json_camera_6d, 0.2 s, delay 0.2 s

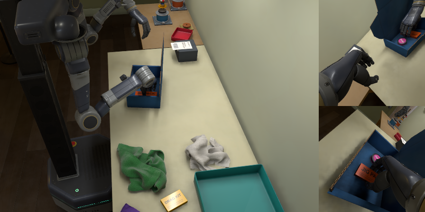R -71 -60 1529, -1 72 69, 5 -69 72, 40, tips 15 19 124, 21 74 125, 5 74 125, -12 75 122, -28 72 109. L -114 -394 1687, -8 84 54, -92 -27 28, 40, tips 15 -20 124, 21 -74 125, 4 -75 125, -12 -75 122, -28 -77 109. Base. Camera 1034, 0 -72 -69
{"right": {"position": [-0.071, -0.060, 1.529], "rotation": [-0.998, -0.042, 0.035, 0.055, -0.693, 0.719], "gripper": 0.040, "thumb": [0.015, 0.019, 0.124], "index": [0.021, 0.074, 0.125], "middle": [0.005, 0.074, 0.125], "ring": [-0.012, 0.075, 0.122], "little": [-0.028, 0.072, 0.109]}, "left": {"position": [-0.114, -0.394, 1.687], "rotation": [-0.383, 0.470, -0.795, -0.920, -0.273, 0.282], "gripper": 0.040, "thumb": [0.015, -0.020, 0.124], "index": [0.021, -0.074, 0.125], "middle": [0.004, -0.075, 0.125], "ring": [-0.012, -0.075, 0.122], "little": [-0.028, -0.077, 0.109]}, "base": [0.000, 0.000, 0.000]}

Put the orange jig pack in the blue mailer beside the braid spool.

{"right": {"position": [-0.071, -0.058, 1.530], "rotation": [-0.999, -0.042, 0.035, 0.054, -0.691, 0.720], "gripper": 0.048, "thumb": [0.015, 0.015, 0.125], "index": [0.021, 0.078, 0.125], "middle": [0.005, 0.079, 0.125], "ring": [-0.012, 0.079, 0.122], "little": [-0.028, 0.076, 0.109]}, "left": {"position": [-0.114, -0.394, 1.687], "rotation": [-0.383, 0.471, -0.795, -0.920, -0.273, 0.282], "gripper": 0.040, "thumb": [0.015, -0.020, 0.124], "index": [0.021, -0.074, 0.125], "middle": [0.004, -0.074, 0.125], "ring": [-0.012, -0.074, 0.122], "little": [-0.028, -0.077, 0.109]}, "base": [0.000, 0.000, 0.000]}
